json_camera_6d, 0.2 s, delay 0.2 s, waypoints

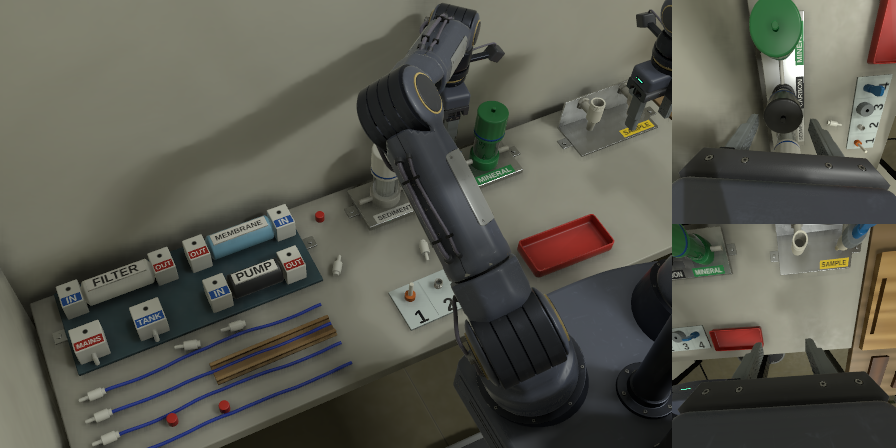R 543 -188 1457, 0 60 80, 91 -33 25, 60. L 189 -181 1525, 0 60 80, 27 77 -58, 72. Base. Camera 1281, 0 -60 -80
{"right": {"position": [0.543, -0.188, 1.457], "rotation": [-0.416, -0.725, 0.549, 0.909, -0.334, 0.249], "gripper": 0.060}, "left": {"position": [0.189, -0.181, 1.525], "rotation": [0.963, -0.216, 0.158, 0.268, 0.771, -0.578], "gripper": 0.072}, "base": [0.000, 0.000, 0.000]}

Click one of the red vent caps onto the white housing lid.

{"right": {"position": [0.543, -0.187, 1.456], "rotation": [-0.416, -0.725, 0.549, 0.909, -0.334, 0.249], "gripper": 0.060}, "left": {"position": [0.131, -0.149, 1.458], "rotation": [0.880, -0.382, 0.283, 0.475, 0.704, -0.528], "gripper": 0.036}, "base": [0.000, 0.000, 0.000]}
